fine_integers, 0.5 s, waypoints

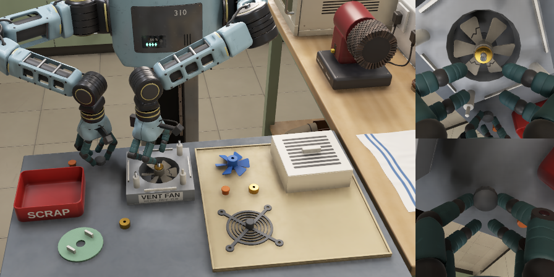R 350 -222 33, -8 -4 -100, 48 -88 0, 23, tips 19 -19 131, 19 21 131, -19 11 129, -19 -12 129. L 436 -77 75, 0 0 -100, 87 -50 0, 34, tips 19 25 109, 19 -25 110, -19 -25 110, -19 25 109. Base. Camera 1542 -82 977, -79 11 -61, 13 99 0
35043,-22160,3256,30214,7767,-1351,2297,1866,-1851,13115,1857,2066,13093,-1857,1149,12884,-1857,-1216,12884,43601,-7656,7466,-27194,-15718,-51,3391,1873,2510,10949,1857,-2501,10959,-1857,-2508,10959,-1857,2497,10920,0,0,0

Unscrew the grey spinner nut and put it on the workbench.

34980,-22084,1545,30310,7467,-1274,853,1865,-1678,13063,1757,1815,13018,-1857,1661,13022,-1857,-1727,13022,43454,-7735,7319,-27289,-15614,78,3419,1875,2585,10946,1857,-2500,10973,-1857,-2508,10972,-1857,2548,10931,-18,5,-1
